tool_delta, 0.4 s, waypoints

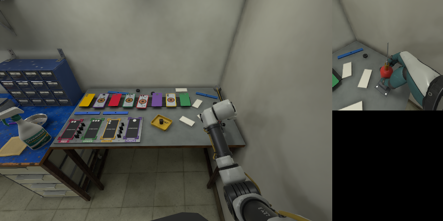R 298 547 563, -17 84 52, 96 1 29, 34, tips 15 21 124, 24 70 125, 6 72 125, -10 41 57, -22 42 51. Base. Head -13 42. Camera 682, 0 69 73, 100 0 0

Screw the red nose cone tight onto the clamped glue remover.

R500500500457500566485t500515497i499496499m500493498r500502500l501500500 B500500500
